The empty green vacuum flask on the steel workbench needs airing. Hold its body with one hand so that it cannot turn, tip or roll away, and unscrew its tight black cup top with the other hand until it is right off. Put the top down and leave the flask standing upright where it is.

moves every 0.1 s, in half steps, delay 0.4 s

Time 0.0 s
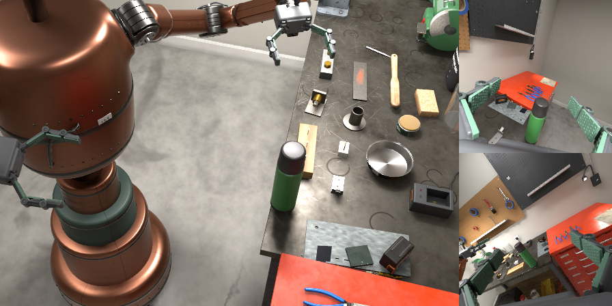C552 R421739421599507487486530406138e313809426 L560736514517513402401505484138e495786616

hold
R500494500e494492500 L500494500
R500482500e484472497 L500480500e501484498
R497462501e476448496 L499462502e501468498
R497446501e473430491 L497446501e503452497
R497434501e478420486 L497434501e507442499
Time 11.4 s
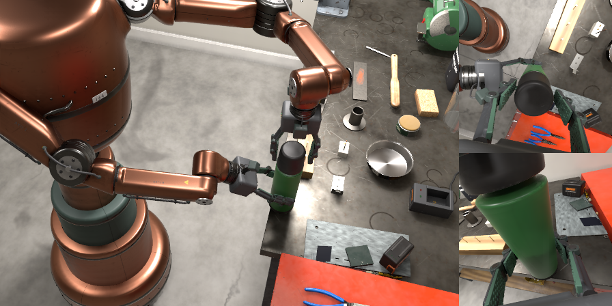C552 R552820467587550507508500400072e409772453 L553780468500600500599500486085e538729552

L498500499500626500500
L498498499500626500500
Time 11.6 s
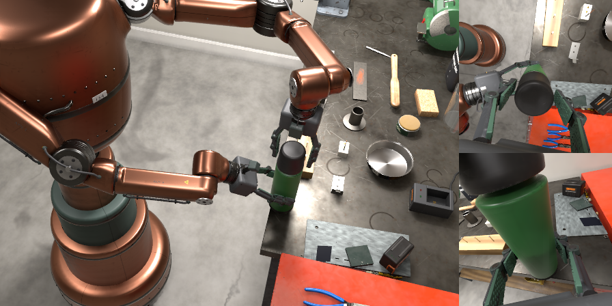C552 R552820467587550507508500400072e409772453 L553780468500600500590500456085e538729552

L498498499500626500500
L500498500500626500500
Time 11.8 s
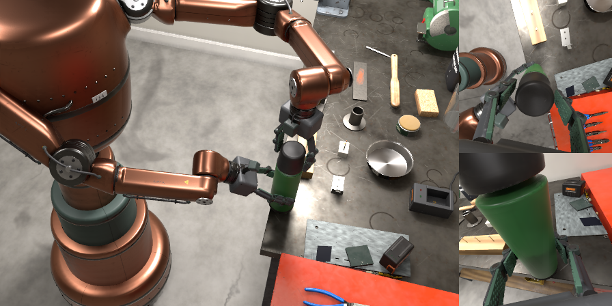C552 R552820467587550507508500400072e410772453 L553780468500600500567500426085e538728552

L498500499500626500500
L498500499500626500500
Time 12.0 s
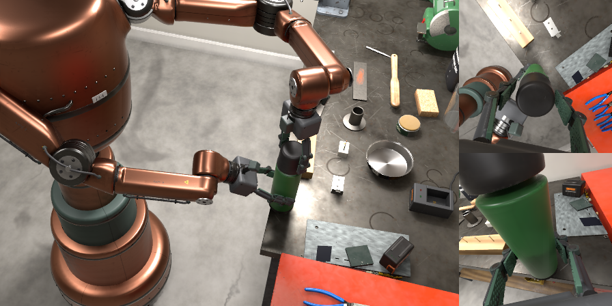C552 R552820467586550507508500400072e410772453 L553780468500600500535500406085e538728552

L498498499500626500500
L500498500500626500500
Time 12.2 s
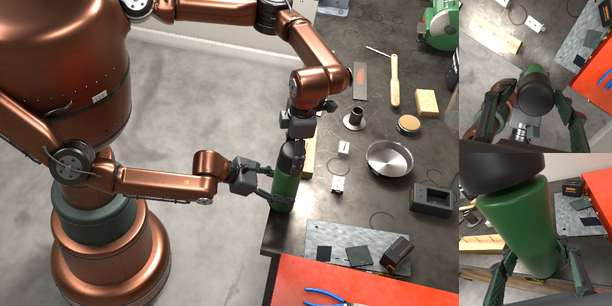C552 R552820467587550507508500400072e410772453 L553780468500600500498500400085e538728552

L499498502500620500460
L499500502500592500460
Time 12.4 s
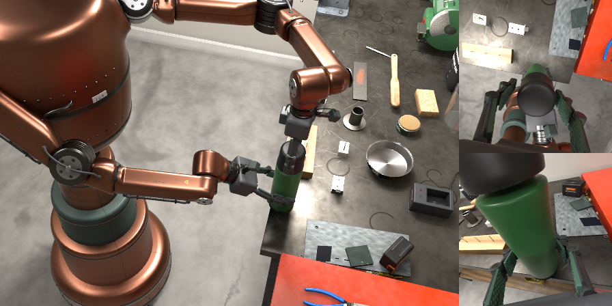C552 R552820467587550507508500400072e410772453 L553781468500600500461500408085e538727552

L498498499499556502460
L500500500500518500460
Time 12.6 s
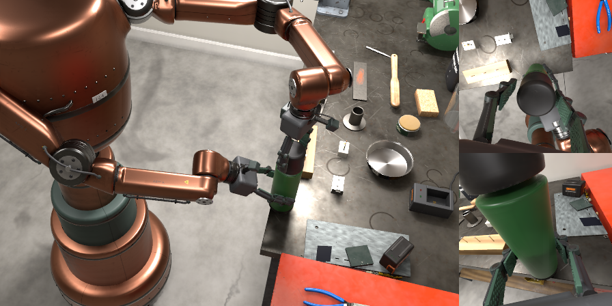C552 R552820467587550507508500400072e410772453 L553780467500600500429500429085e538726552

L500500500500492500490
L499500502500474500490
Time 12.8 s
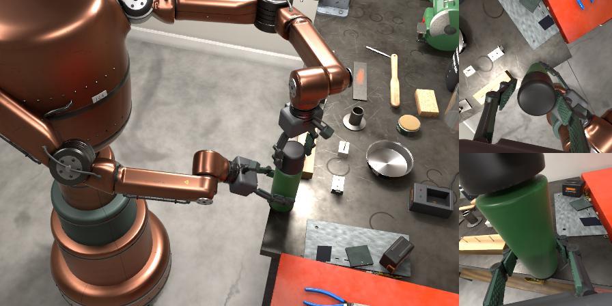C552 R552820467587550507508500400072e410772453 L553780468500600500409500459080e539726552

L499500502500458500490
L499500502500430500500
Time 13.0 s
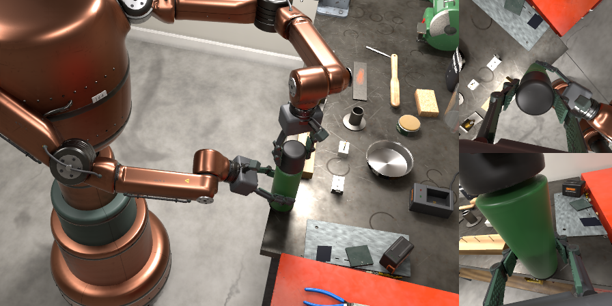C552 R553820468586550507508500400072e410772453 L553780467500600500404500473073e539725552

L500500500500404500500
L500500500500386500500
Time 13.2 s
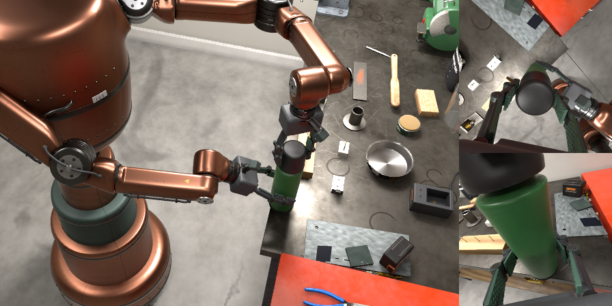C552 R553820468586550507508500400072e410772453 L553780467500600500404500470073e539725552

L500500500501380498500e499510502
L500500500499380497500
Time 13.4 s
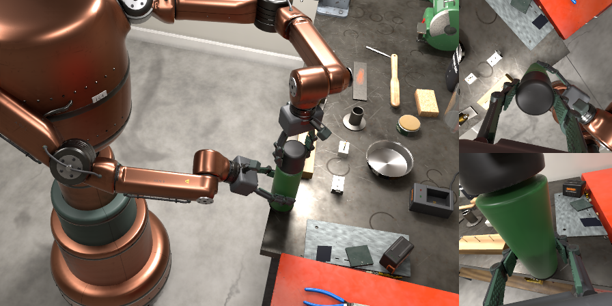C552 R553820468586550507508499400072e410772453 L553780468500600500409500458072e539725552

L500500500499380497500
L501498498499380497500
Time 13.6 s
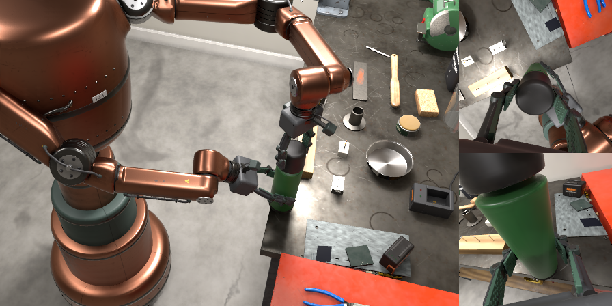C552 R552820468586550507508499400072e410772453 L553780468499600501432500427072e539726552

L501498498499378497500
L501496498498378495500
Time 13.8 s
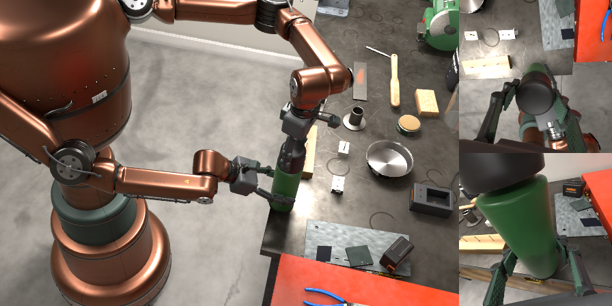C552 R552820468586550507508499400072e410772453 L553780468499600501454500411072e539726552

L500494500498380495500
L500492500499380493500
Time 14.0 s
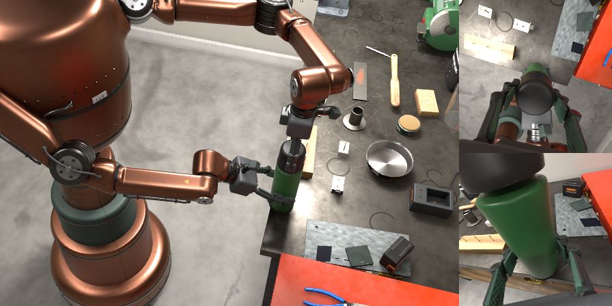C552 R552820468587550507508499400072e410773453 L553780468499600501489501401072e538727552

L502492501500380496500e498510504
L503490499500380494500e499508497
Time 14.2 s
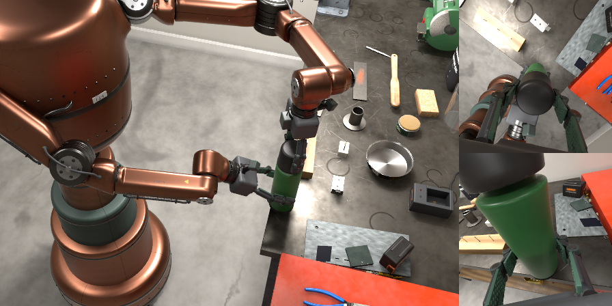C552 R552820467587549507508499400072e410773453 L553780468498600501534502406072e538728551

L501490498500386494500
L498494499501420498500
